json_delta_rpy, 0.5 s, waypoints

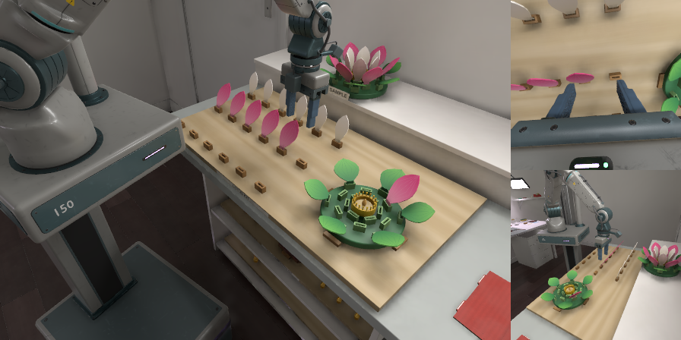R 333 447 128, 0 -5 -100, 96 -27 1, 62. Base. Camera 689 -186 549, -48 61 -63, 79 61 -2

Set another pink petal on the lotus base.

{"arm": {"position": {"x": -29.3, "y": 6.7, "z": -14.7}, "rotation": {"roll": -0.5, "pitch": 0.0, "yaw": 2.5}}, "base": {"forward": 0.2, "left": 0.0, "turn_left": 0.0}}
